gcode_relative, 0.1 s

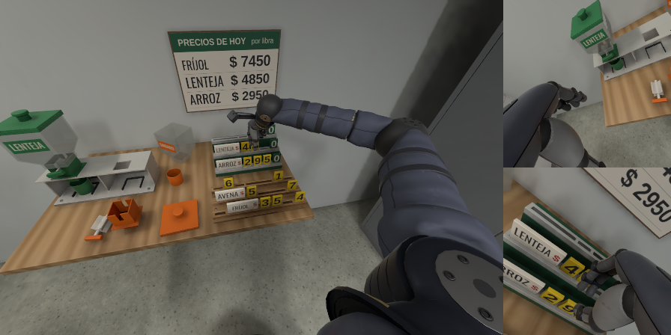R 630 -356 946, 4 0 -100, 95 -32 3, 16, tips 15 31 125, 24 63 125, 7 63 125, -10 40 65, -21 39 59. L 497 354 1146, 0 0 -100, -100 0 0, 96, tips 15 12 123, 21 -106 124, 4 -106 125, -13 -107 122, -28 -104 102. Base. Head -31 41. Camera 122 -43 1346, 65 -39 -65, -51 -86 0

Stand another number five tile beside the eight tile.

T1 G91 G1 X-18.5 Y13.0 Z-4.9 A0.0 B0.3 C-0.3 S16.4
